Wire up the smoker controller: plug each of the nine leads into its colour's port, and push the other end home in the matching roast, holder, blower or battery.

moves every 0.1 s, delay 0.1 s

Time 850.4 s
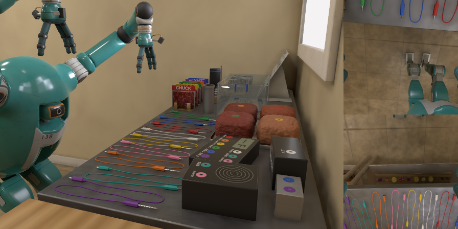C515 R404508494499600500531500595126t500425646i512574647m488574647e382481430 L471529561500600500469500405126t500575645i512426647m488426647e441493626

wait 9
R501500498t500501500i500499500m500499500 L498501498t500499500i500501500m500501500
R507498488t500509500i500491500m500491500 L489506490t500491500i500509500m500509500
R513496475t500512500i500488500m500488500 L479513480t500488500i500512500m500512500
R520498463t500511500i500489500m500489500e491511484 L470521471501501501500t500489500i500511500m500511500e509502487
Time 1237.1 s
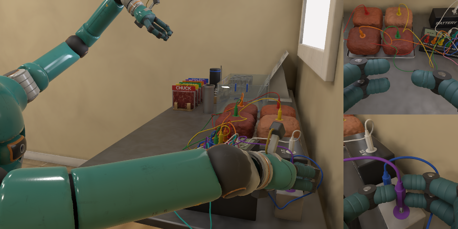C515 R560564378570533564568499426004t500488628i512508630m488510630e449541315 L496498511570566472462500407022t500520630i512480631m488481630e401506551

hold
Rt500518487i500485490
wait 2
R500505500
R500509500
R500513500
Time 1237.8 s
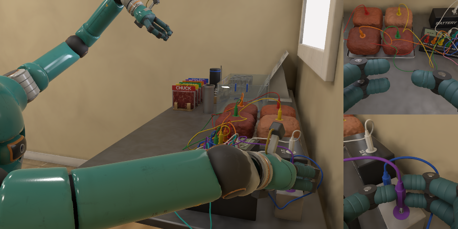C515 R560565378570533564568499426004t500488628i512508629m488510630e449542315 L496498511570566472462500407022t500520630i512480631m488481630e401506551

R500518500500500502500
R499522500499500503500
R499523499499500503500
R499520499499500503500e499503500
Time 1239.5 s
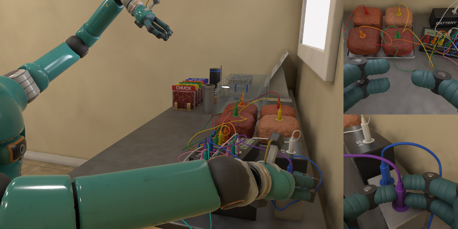C515 R560569378570534563567500426003t500489628i512508629m488511630e449543315 L496498511570566472462500407022t500520630i512480631m488481630e401506551

Rt500516489i500487492m500483490
Rt500508495i500495496m500492495
Rt500497500i500505500m500503499
R500500500t500494502i500509501m500506500
Rt500493502i500509501m500507500
Rt500494502i500508501m500506501
Rt500497500i500503500m500503500
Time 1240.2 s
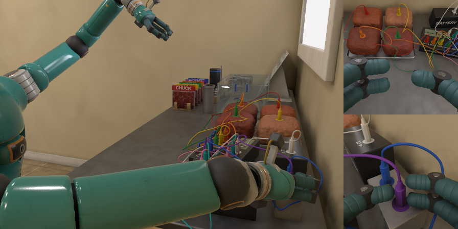C515 R560569378570533563567500426014t500484629i512515630m488515630e449544315 L496498511570566472462500407022t500520630i512480631m488481630e401506551

R500500500t500500499m500501500
Rt500501500i500499500m500499500
Rt500501500
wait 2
R493498494t500498500i500502500m500502500
R485495487
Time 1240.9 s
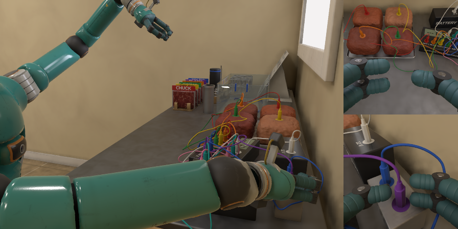C515 R560569378570533563567500426018t500482629i512517631m488517630e449544315 L496498511570566472462500407022t500520630i512480631m488481630e401506551

R479487481
R476478479
R476465480498499502500
R477456483496500505500
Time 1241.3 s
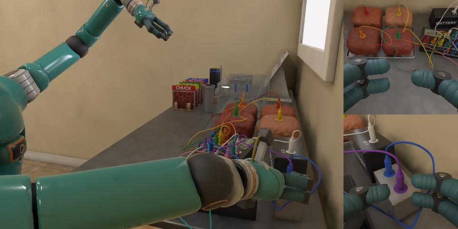C515 R552563370570533563567500426022t500480629i512519631m488519630e441539307 L496498511570566472462500407022t500520630i512480631m488481630e401506551

R477451489495502506500
R476451495494505507500e483462495
R472455501493508508500
R466458507494511507500
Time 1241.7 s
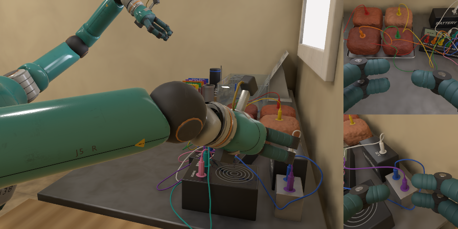C515 R542543365569543558564500423022t500480629i512519631m488519631e433523302 L496498511570566472462500407022t500520630i512480631m488481630e401506551

R460465513494513507500
R457472517494513507500
R457479517495513507500
R462487515496512506500
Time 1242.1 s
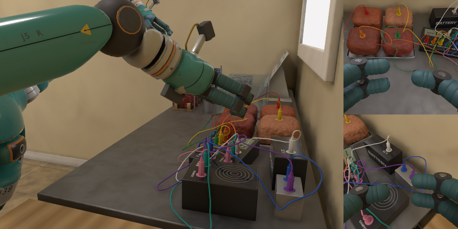C515 R527528369573554543552498414022t500480629i512519631m488519631e426514300 L496498511570566472462500407022t500520630i512480631m488481630e401506551

R477493509498507503500
hold
hold
R501501500
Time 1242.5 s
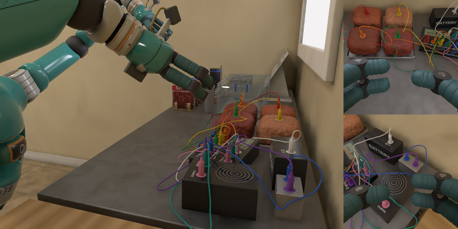C515 R514523373574560529540496408022t500480629i512519631m488519630e425511301 L496498511570566472462500407022t500520630i512480631m488481630e401506551

hold
hold
R500501501
hold
hold
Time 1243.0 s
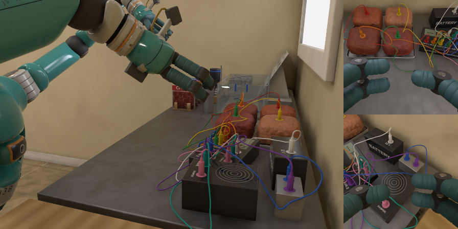C515 R514523373574560530540496408022t500480629i512519631m488519630e426511301 L496498511570566472462500407022t500520630i512480631m488481630e401506551

hold
hold
hold
hold
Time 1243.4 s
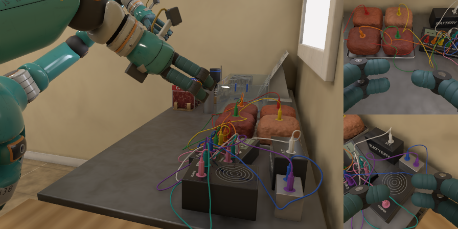C515 R514523374574560530540496408022t500480629i512519631m488519630e426511301 L496498511570566472462500407022t500520630i512480631m488481630e401506551

hold
hold
hold
hold
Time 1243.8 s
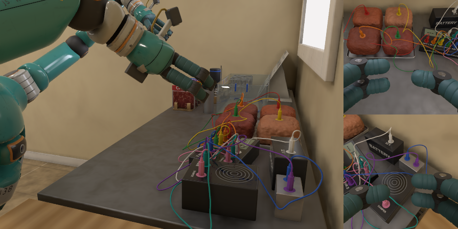C515 R514523374574560530540496408022t500480629i512519631m488519630e426511301 L496498511570566472462500407022t500520630i512480631m488481630e401506551

done
